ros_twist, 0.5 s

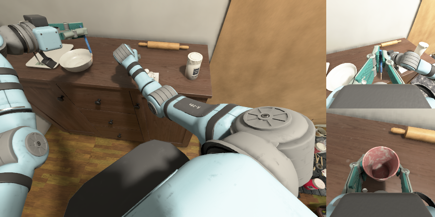R 686 -304 40, 68 -40 -61, -51 -86 0, 61. L 617 -119 261, 39 -87 -29, -91 -41 1, 5. Camera 77 -44 496, 45 -35 -82, -61 -79 0

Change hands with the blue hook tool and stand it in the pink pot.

right_twist: {linear: {x: -0.053, y: 0.062, z: 0.062}, angular: {x: 0.03, y: 0.05, z: 0.23}}
right_gripper: {position: 0.050}
left_twist: {linear: {x: 0.000, y: 0.000, z: 0.000}, angular: {x: 0.00, y: 0.00, z: 0.00}}
left_gripper: {position: 0.000}
